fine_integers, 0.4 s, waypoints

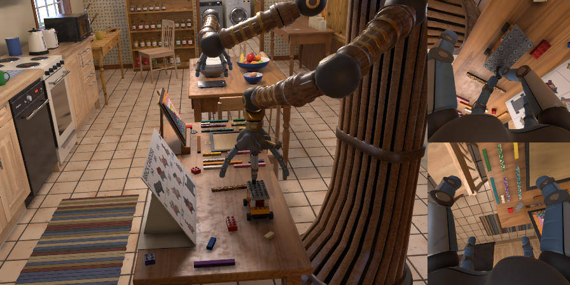R 259 -852 1074, 0 0 -100, 98 18 0, 195, tips 0 -110 179, 109 0 179, 0 109 179, -109 0 179. L 502 30 901, 0 0 -100, 44 90 -1, 10, tips 0 14 179, 116 0 177, 0 -16 178, -116 0 177. Base. Camera 1150 1199 1598, -36 -85 -39, -91 41 -4
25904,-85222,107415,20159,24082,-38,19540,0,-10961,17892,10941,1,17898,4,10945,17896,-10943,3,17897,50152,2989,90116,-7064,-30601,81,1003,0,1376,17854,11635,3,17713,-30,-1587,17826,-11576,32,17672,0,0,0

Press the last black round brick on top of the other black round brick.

25920,-85208,107421,20159,24084,-39,19540,0,-10955,17894,10935,1,17900,4,10935,17900,-10935,3,17900,50147,3064,89957,-7060,-30600,72,0,0,434,17342,11598,3,17730,-27,-165,17055,-11661,32,17662,-12,-10,-4
